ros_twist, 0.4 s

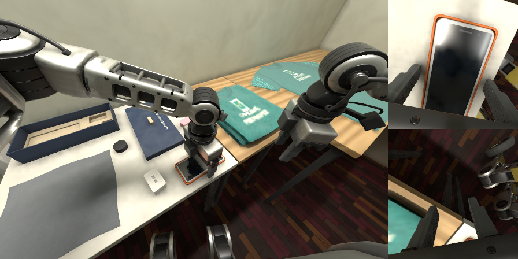R 299 -268 94, 0 0 -100, -95 31 0, 45. L 330 -51 19, 0 0 -100, -89 -46 0, 93. Base. Head -6 46. Camera 120 -9 382, 69 -7 -72, -11 -99 0

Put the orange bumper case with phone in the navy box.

right_twist: {linear: {x: 0.000, y: 0.000, z: 0.000}, angular: {x: 0.00, y: 0.00, z: 0.00}}
right_gripper: {position: 0.045}
left_twist: {linear: {x: 0.000, y: 0.000, z: -0.001}, angular: {x: 0.00, y: 0.02, z: 0.00}}
left_gripper: {position: 0.066}
cmd_vel: {linear: {x: 0.000, y: 0.000}, angular: {z: 0.000}}
head: {pan: 0.00, tilt: 0.00}
